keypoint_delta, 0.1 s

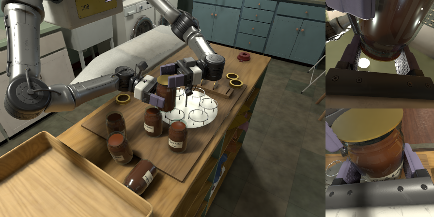R 12 460 647, 90 16 -42, -42 0 -91, 72. L 17 379 648, -94 0 -34, 34 1 -94, 62. Base. Camera 658, 0 62 78, 100 0 0

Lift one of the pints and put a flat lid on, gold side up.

R500499500495499489505499510 L500500500504500489496500510
